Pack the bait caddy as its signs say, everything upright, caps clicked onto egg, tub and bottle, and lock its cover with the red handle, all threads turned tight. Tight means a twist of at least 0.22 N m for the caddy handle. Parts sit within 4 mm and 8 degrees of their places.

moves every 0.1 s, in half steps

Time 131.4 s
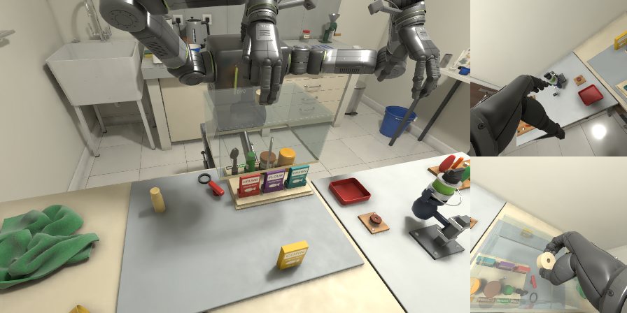C539 R523554369500600500502500400030t515523624i523569625m505569625r490543556l478541551e444513399 L615556396500600500469500595096t515512623i521394624m504394625r487393622l472396602e647560462

R551568563500504500500e555492492
R546576556e557498488
R529586537e545510482
R513592518e532522476
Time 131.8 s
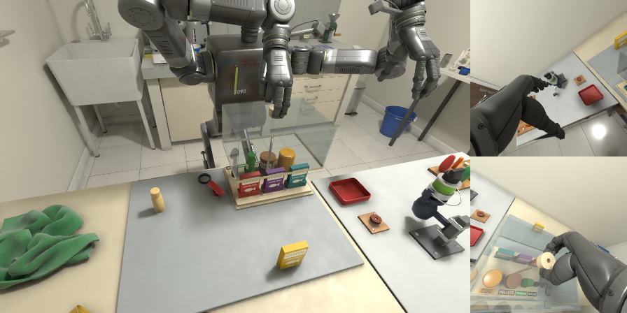C539 R533570380499600500500500400030t515523624i523569625m505569625r490543556l478541551e454513397 L615556396500600500469500595096t515512623i521394624m504394625r487393622l472396602e647560462

R500586504e521524477
R496570503
R496538503
hold
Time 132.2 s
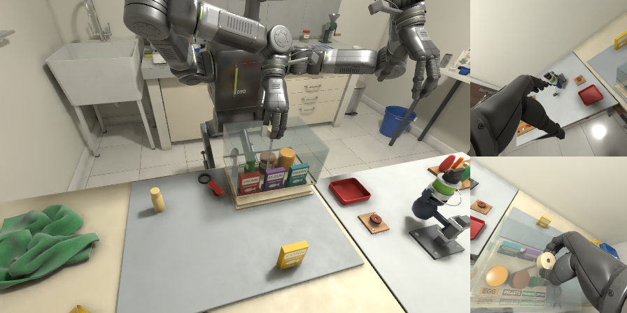C539 R533585380499600500500500400030t515523624i523569625m505569625r490543556l478541551e457517393 L615556396500600500469500595096t515512623i521394624m504394625r487393622l472396602e647560462

hold
hold
hold
hold
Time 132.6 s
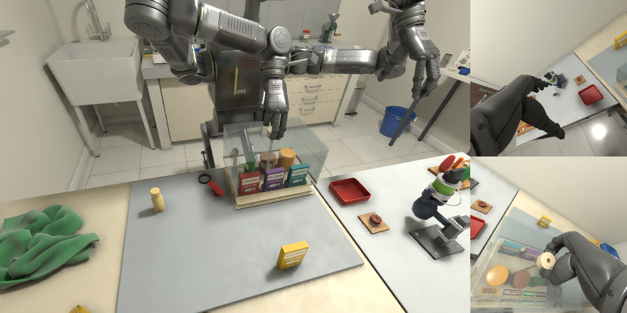C539 R533585381499600500500500400030t515523624i523569625m505569625r490543556l478541551e457517393 L615556396500600500469500595096t515512623i521394624m504394625r487393622l472396602e647560462

hold
R496496500
hold
hold
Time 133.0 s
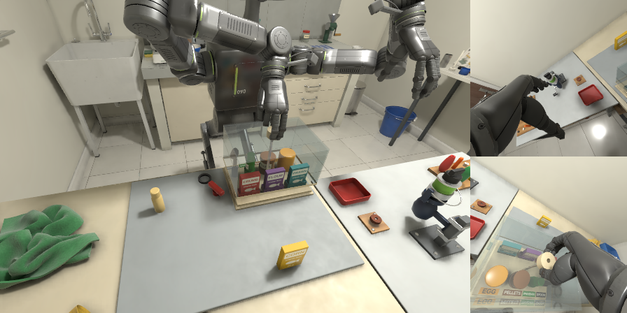C539 R533585380499600500500500400030t515523624i523569625m505569625r490543556l478541551e457517393 L615556396500600500469500595096t515512623i521394624m504394625r487393622l472396602e647560462

hold
hold
R496498500
R493504501501500498500
R493508501
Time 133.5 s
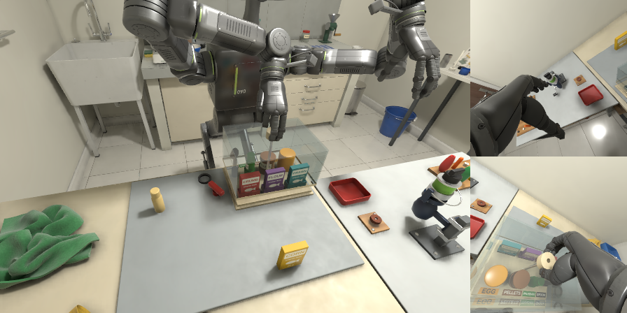C539 R533586380500600501500501400030t515523624i523569625m505569625r490543556l478541551e457518393 L615556396500600500469500595096t515512623i521394624m504394625r487393622l472396602e647560462

R495508502
R497506501
R497508501
R497508501
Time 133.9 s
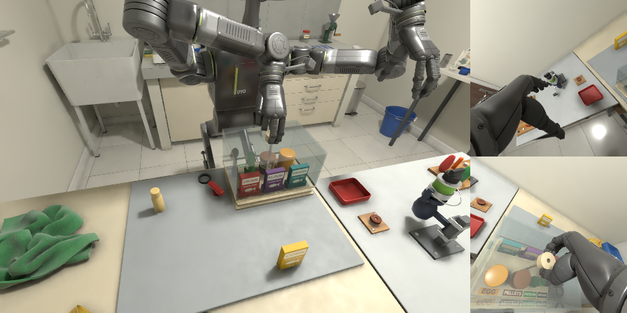C539 R532589380500600501500501400030t515523624i523569625m505569625r490543556l478541551e457519392 L615556396500600500469500595096t515512623i521394624m504394625r487393622l472396602e647560462

R496508503
R497508501
R497508501
R497508501
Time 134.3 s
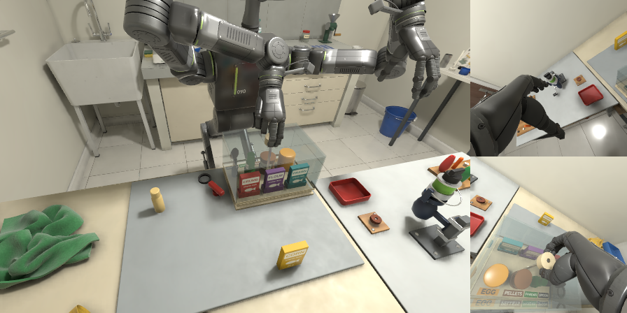C539 R532591380500600501500501400030t515523624i523569625m505569625r490543556l478541551e457520391 L615556396500600500469500595096t515512623i521394624m504394625r487393622l472396602e647560462

R499508502t503540483
R499508502
R496508503
R496508503
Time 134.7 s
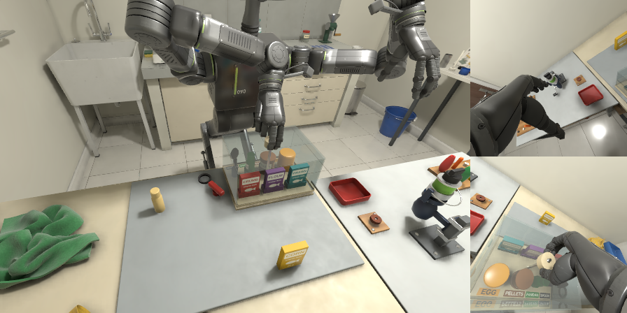C539 R532594380500600501500501400030t514524624i523569625m505569625r490543556l478541551e458521390 L615556396500600500469500595096t515512623i521394624m504394625r487393622l472396602e647560462

R497508501
R497508501
R497506501
hold
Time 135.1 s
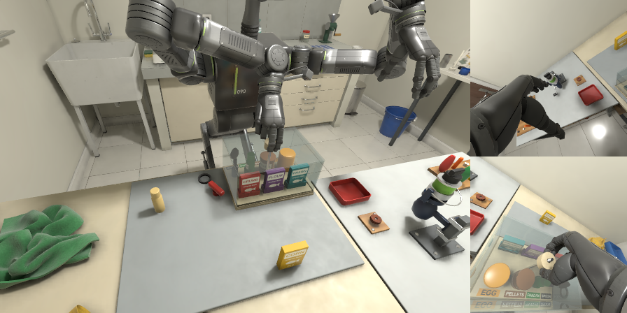C539 R533595380500600500500500400030t514524624i523569625m505569625r490543556l478541551e459521389 L615556396500600500469500595096t515512623i521394624m504394625r487393622l472396602e647560462

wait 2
R496504503t502525492i499486496m500488495
R496502503t500505499i500498499m500498499
R496502503500500500500t500499500i500501500m500501500
R496500503t500499500i499502500m500501500
Rt500499500i499502500m500502500
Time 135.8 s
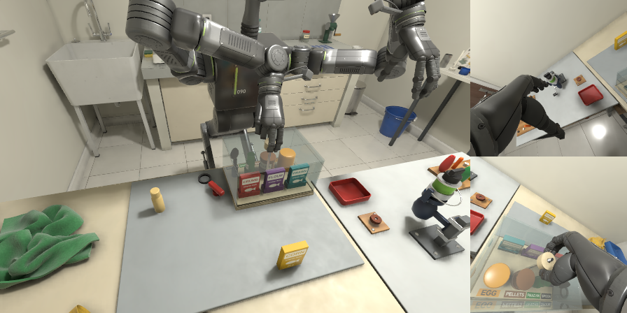C539 R532595380500600500500500400035t514521624i524571625m505571625r490543556l478541551e459522389 L615557396500600500469500595096t515512623i521394624m504394625r487393622l472396602e647560462

R496498503t500498500i500502500m500502500
R497496501t500492500i500507500m500507500r500498502l500499502
R497490501t501490500i500512500m501511500r500499504l500499503
R497470501t501493500i500509500m501508500r500498507l501497504
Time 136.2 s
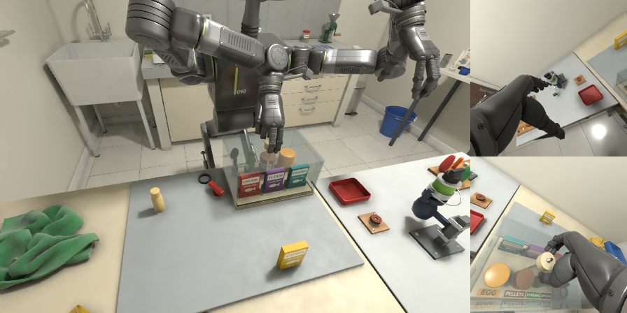C539 R532594380500600501500501400052t515513624i523581625m506580625r490542559l478540553e458521389 L615556396500600500469500595096t515512623i521394624m504394625r487393622l472396602e647560462

R491450500t501500500i500501500m501501500l501499505
R464444491502490496500t500497500i500503500m500503500r500500504e435488519
R432454480503480495500t500491500i500508500m500509500r500500502l500500503
R403480470502472492500t500487500i500512500m500513500r500500502
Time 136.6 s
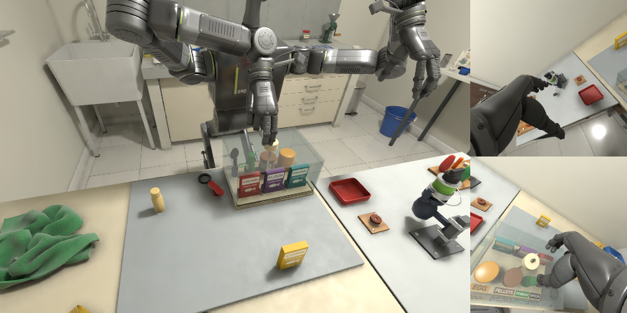C539 R524585378502600502509501400064t515507625i524587625m506587625r490541564l479539558e446520393 L615556396500600500469500595096t515512623i521394624m504394625r487393622l472396602e647560462

R394504467503470490500l500500502
R390522465504470491500t500495500r500500502
R394526467504468491500m500501500r500499501
R399534470503468490500e369598562
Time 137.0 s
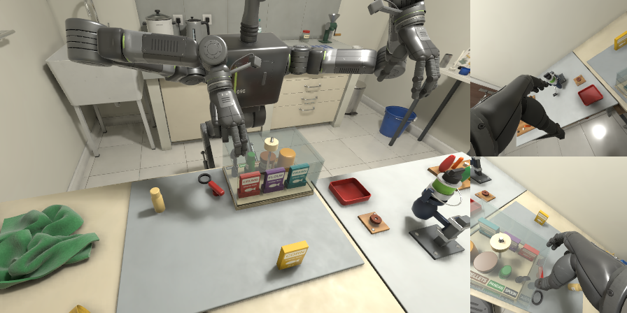C539 R503589371508599506530503405078t515500624i524593625m506593625r490540566l479539559e416536398 L615556396500600500469500595096t515512623i521394624m504394625r487393622l472396602e647560462

R403544470503466490500
R423564475503464490500
R449582481503464490500
R477598488504464491500
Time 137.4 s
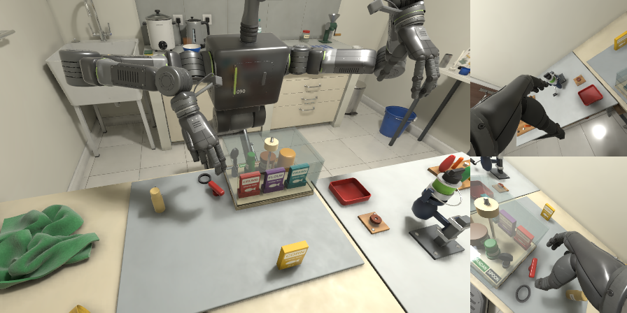C539 R490603366514598510552502415078t515500625i524593625m506593625r490540566l479539559e398555410 L615556396500600500469500595096t515512623i521394624m504394625r487393622l472396602e647560462

R496598494503464490500
R509586500502470492500
R510566503501478494500
R508536502
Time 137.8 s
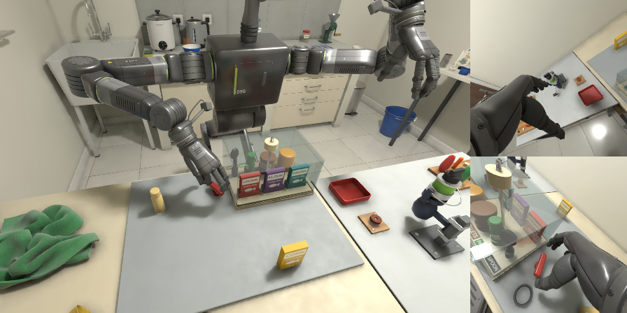C539 R491619366516598515567500426078t515500625i524593625m506593625r490540566l479539559e397561411 L615556396500600500469500595096t515512623i521394624m504394625r487393622l472396602e647560462

R502512501
hold
R499498502500500500500
hold
hold
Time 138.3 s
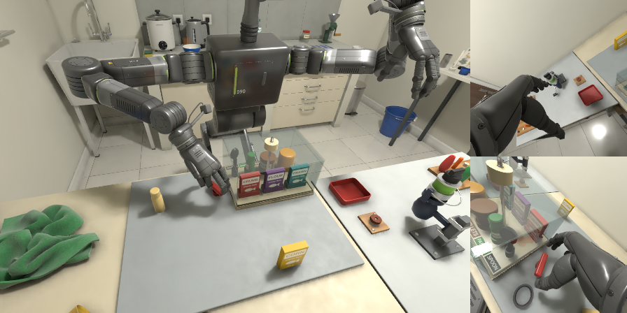C539 R491620366516597515568500426078t515500625i524593625m506593625r490540566l479539559e397562410 L615556396500600500469500595096t515512623i521394624m504394625r487393622l472396602e647560462

R501506503500498500500
R503514504e504494493
R503520504
R502520501t500502500i500498500m500498500
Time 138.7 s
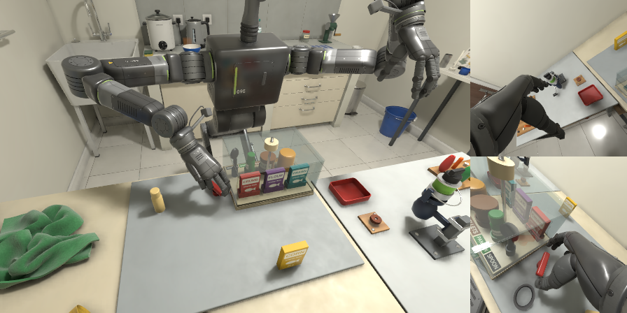C539 R492623366516597516568500427078t515500625i524593625m506593625r490540566l479539559e397561409 L615556396500600500469500595096t515512623i521394624m504394625r487393622l472396602e647560462

R502522501t500503500
R500520500t500508501i500496501m500496500r500501498l500500498
R499514502t500503500i500496500m500496500r500500501l501500500
R499508502t500503500i500496500m500495500r500500501l500500501
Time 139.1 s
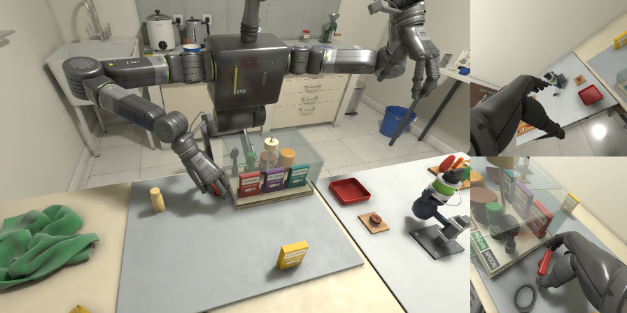C539 R492627366516597516568500427068t515505625i523588626m506589625r490540566l479539559e398562408 L615556396500600500469500595096t515512623i521394624m504394625r487393622l472396602e647560462

Rt500501499m500495500l500500501
Rt500502500i500496500m500495500
Rt500503500i500496500m500495500
Rt500504500i500496500m500495500
Rt500499500i500496500m501500500
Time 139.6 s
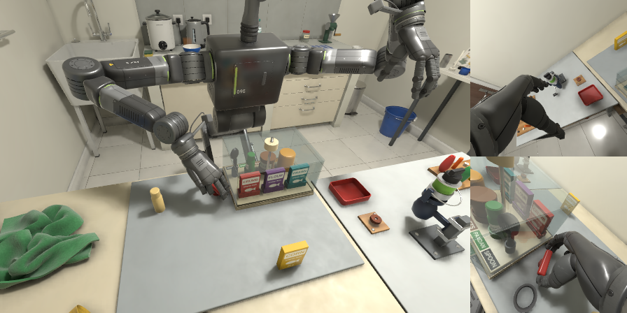C539 R492627366516597516568500427062t515507625i523584626m506583625r490540566l478539560e398562408 L615556396500600500469500595096t515512623i521394624m504394625r487393622l472396602e647560462

Ri501500500m500501500
Rt500507500i500498500m500497500r500500499
Rt501515500i500496500m500493499r500500497l501500497
Rt501519498i499492499m500491498
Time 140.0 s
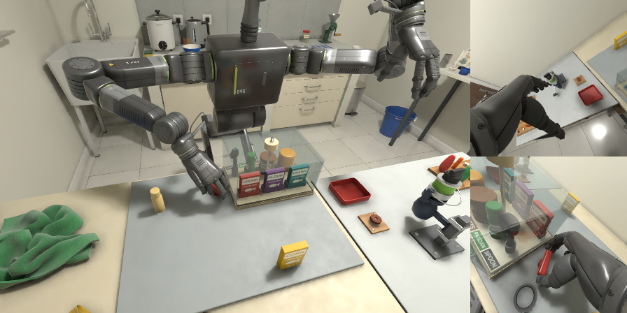C539 R492627366516597516568500427060t515508625i524583626m506583625r490540565l479539559e398562408 L615556396500600500469500595096t515512623i521394624m504394625r487393622l472396602e647560462

Ri499491499m500491498r500500497
Ri499490499m500489498r500500497l501500497
Rm500490498
Rt500518499r500500497
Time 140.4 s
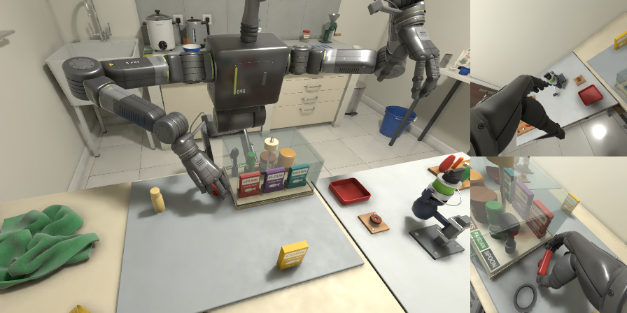C539 R492627366516597516568500427059t515508624i524582625m507582625r491540561l479539555e398562408 L615556396500600500469500595096t515512623i521394624m504394625r487393622l472396602e647560462

R503498504r500500497l500500498
hold
Rr499501497l500501498
hold
hold
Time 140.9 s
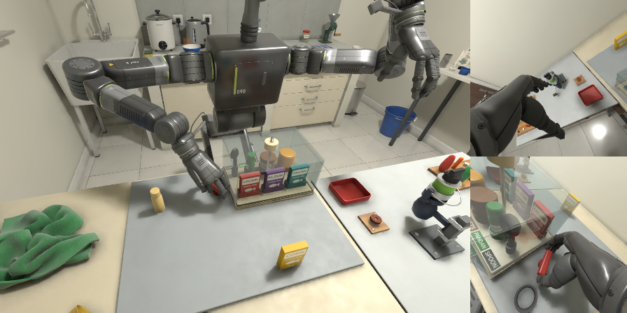C539 R492627366516597516568500427059t515508624i524582625m507582625r490540558l479540552e398562408 L615556396500600500469500595096t515512623i521394624m504394625r487393622l472396602e647560462

R495468502500498500500r500501499l500501499
R488436501500496500500
R483406498498494499500
R480394499498494499500r500501499l500501499
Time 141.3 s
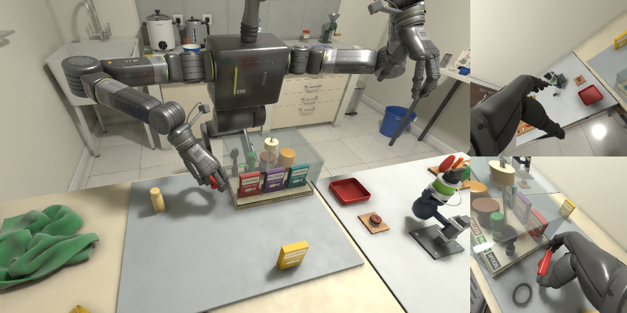C539 R490617366516597516570500429059t515508624i524582625m507582625r490541557l478541551e396561411 L615556396500600500469500595096t515512623i521394624m504394625r487393622l472396602e647560462

R490388502500492500500
R504386504500488500500e508468497
R531394513500486500500
R556408521500486500500
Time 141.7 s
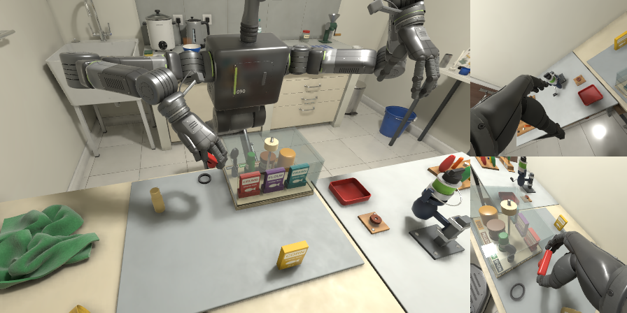C539 R491596367515598516575499434059t515508624i524582625m507582625r490542556l478542551e397556412 L615556396500600500469500595096t515512623i521394624m504394625r487393622l472396602e647560462

R581426529499486502500
R594444531500486500500
R601458535498486499500e567440451
R603466536498486499500e574438454
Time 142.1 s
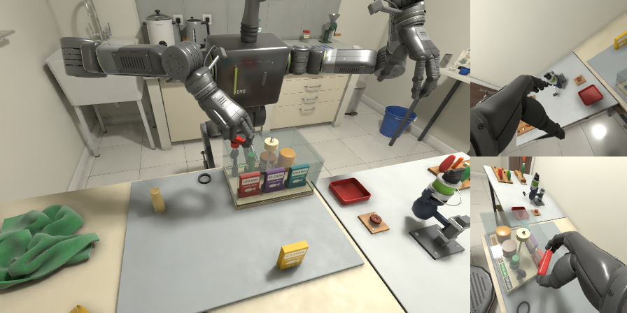C539 R508584372513598517581500441059t515508624i524582625m507582625r490542556l478542551e408545402 L615556396500600500469500595096t515512623i521394624m504394625r487393622l472396602e647560462

R605472537498486499500e580440457
R601478535501488498500
R585492531501490498500
R566500524498492499500
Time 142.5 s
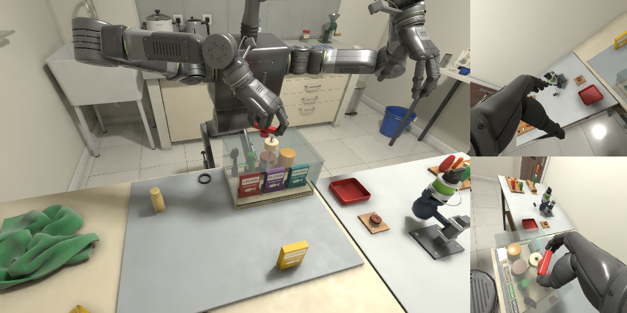C539 R528580379511598518586500449059t515508624i524582625m507582625r490542556l478542551e424535394 L615556396500600500469500595096t515512623i521394624m504394625r487393622l472396602e647560462

R536502513
hold
R496498503501500498500
hold
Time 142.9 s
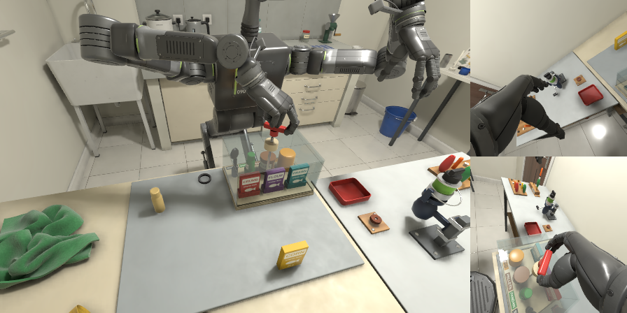C539 R533580380511598518587499450059t515508624i524582625m507582625r490542556l478542551e428534392 L615556396500600500469500595096t515512623i521394624m504394625r487393622l472396602e647560462

hold
R498502499
R496504498502500501500
R495508497504500502500t502518499i500492500m499491499r499501500
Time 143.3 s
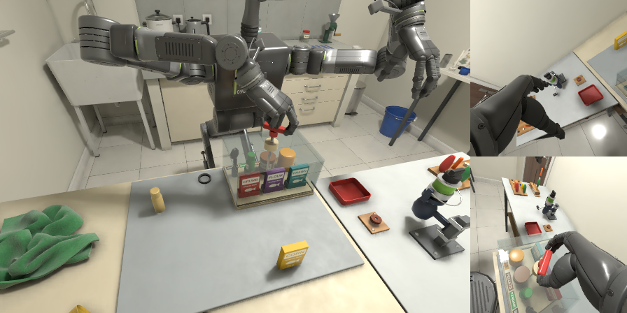C539 R533581380511598518587499450059t515508624i524582625m507582625r490542556l478542551e428534392 L615556396500600500469500595096t515512623i521394624m504394625r487393622l472396602e647560462

R494510499
R496510500
R497510501
R499510502
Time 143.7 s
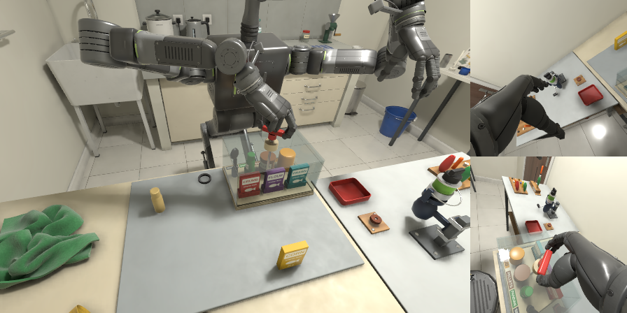C539 R532583380511597519587500450059t516508625i524583626m506582625r489543556l478542551e427535391 L615556396500600500469500595096t515512623i521394624m504394625r487393622l472396602e647560462

R499512502
R499508502
hold
hold
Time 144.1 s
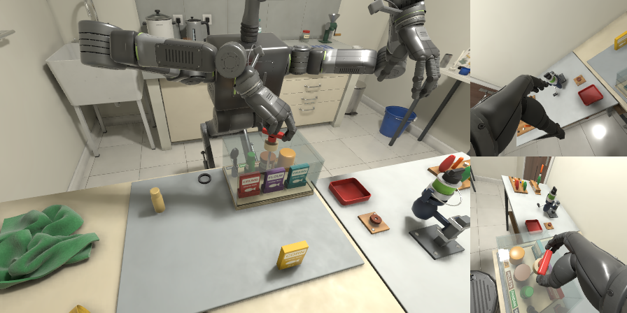C539 R532585379511597519587500450059t515508625i524583626m506582625r489543556l478542551e427536391 L615556396500600500469500595096t515512623i521394624m504394625r487393622l472396602e647560462

R496502503500526500500e502472514
R496502504500554500500
R496502504500574500500
R496502504500582500500t500518498i499491499
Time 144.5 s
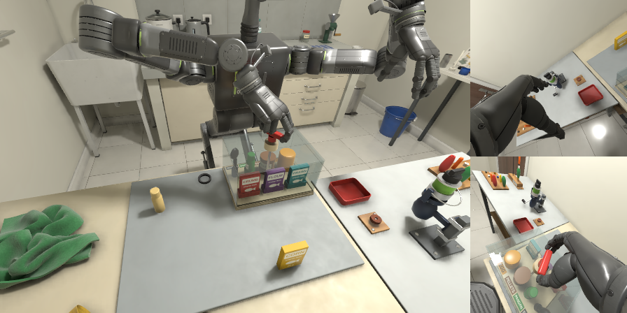C539 R532585379516597516569500427059t515508625i524582626m506582625r489543556l478542551e429528394 L615556396500600500469500595096t515512623i521394624m504394625r487393622l472396602e647560462

R495502506500590500500
R495502506499598502500e581424522
R495502506501602503500e601422526
R496502507500606500500e618428528
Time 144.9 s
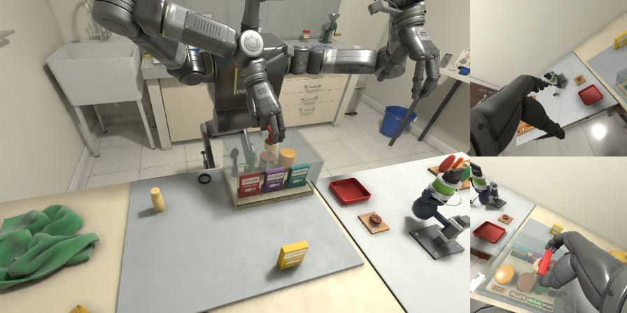C539 R532585380522597504512501401059t515508624i524582625m506582625r489543556l478542551e442515399 L615556396500600500469500595096t515512623i521394624m504394625r487393622l472396602e647560462

R496502507500600500500e616444527
R497500505499592502500
R497500505499566502500
R496500503500534500500t501517499i499492499
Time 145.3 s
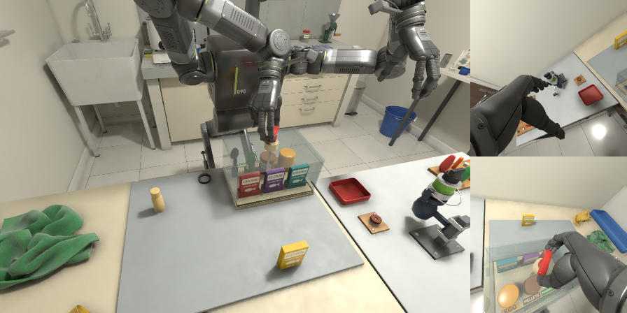C539 R532585380520597490454500411059t514509624i524582625m506582625r489543556l478542551e462506403 L615557396500600500469500595096t515512623i521394624m504394625r487393622l472396602e647560462

Rt501508500i500496500m500495499
Rt501500500i501500500m500499500
Rt500499500i500501500m500501500
Rt500499500i500502500m500502500
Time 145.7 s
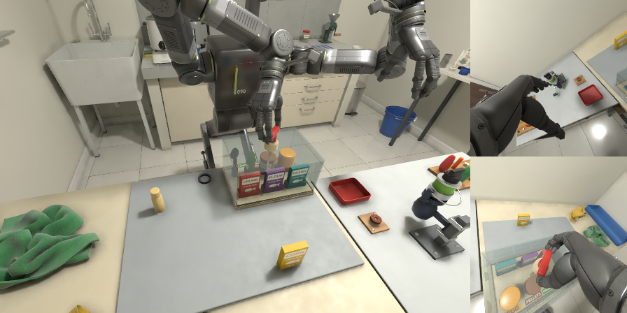C539 R532585380520597489450501413062t515506624i525583625m506583625r489543556l478542551e463506403 L615556396500600500469500595096t515512623i521394624m504394625r487393622l472396602e647560462

Rt499499500i499503500m500503500
Rt500497500i500504500m500504500
Rt500492500i500509500m500509500r500499504l500499501
Rt500494500i500508500m500509500l501498505
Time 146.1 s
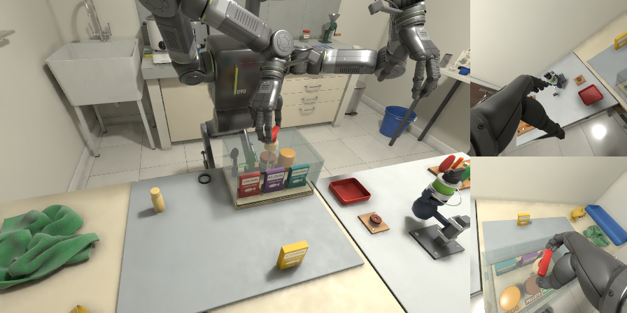C539 R532585380520597489450501413070t515503624i524588625m506588625r489542557l478542551e463506403 L615556396500600500469500595096t515512623i521394624m504394625r487393622l472396602e647560462

Rr501497504l500498504
Rr500499505l501498506
Rr500499505
Rl501500504
